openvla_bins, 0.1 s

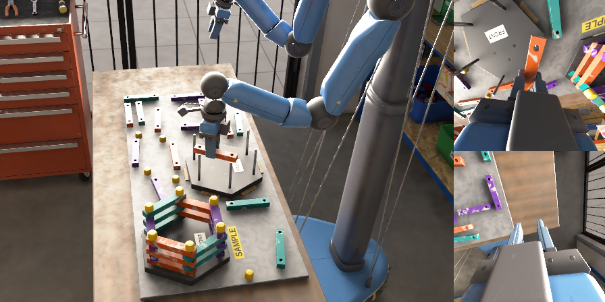R -51 -442 2016, -30 67 68, -17 -74 65, 32. L -42 0 1586, -4 78 62, -32 58 -75, 21. Base. Camera 2020, 4 -78 -62

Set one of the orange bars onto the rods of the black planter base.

128 128 128 128 128 128 87 127 130 128 128 128 128 0 128 128 128
